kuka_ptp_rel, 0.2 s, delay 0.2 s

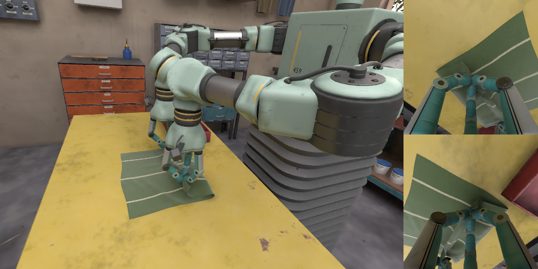R joints 86 23 -101 91 -122 92 42, 516 -91 44, 0 0 -100, -100 0 0, 1, tips 0 -10 144, 7 4 143, -7 3 142. L joints 77 24 -87 93 -136 107 35, 510 89 44, 0 0 -100, 100 0 0, 2, tips 0 11 143, 7 -4 142, -8 -4 142. Torso joints 352. Base. Camera 654 512 373, -36 -83 -42, -93 36 8

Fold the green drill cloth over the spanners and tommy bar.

R: PTP_REL {A1 0.00, A2 -0.19, A3 0.00, A4 -0.83, A5 0.21, A6 -0.06, A7 -0.63}
R: GRIP(24.5)
R: SET_thumb({thumb_x 0.0, thumb_y -22.5, thumb_z 5.6})
R: SET_index({index_x 22.5, index_y 13.5, index_z 8.3})
R: SET_middle({middle_x -23.1, middle_y 13.1, middle_z 8.6})
L: PTP_REL {A1 0.04, A2 -0.28, A3 -0.03, A4 -0.90, A5 0.14, A6 -0.21, A7 -0.50}
L: GRIP(25.7)
L: SET_thumb({thumb_x 0.0, thumb_y 20.9, thumb_z 5.3})
L: SET_index({index_x 22.1, index_y -12.6, index_z 8.1})
L: SET_middle({middle_x -22.5, middle_y -13.0, middle_z 8.2})
